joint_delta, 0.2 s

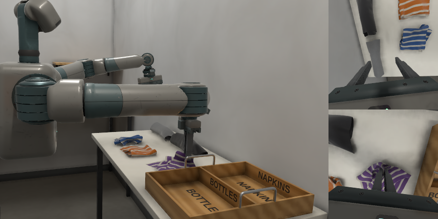R joints 91 13 -95 81 -88 85 -110, 656 -8 43, 0 0 -100, -5 -100 0, 8. L joints 103 57 -92 79 92 -91 -68, 689 489 187, 17 0 -99, -99 0 -17, 90. Torso joints 605. Base. Camera 49 -1138 445, 39 91 -16, 92 -39 4

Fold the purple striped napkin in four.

R498500499499497497499497 B500500500
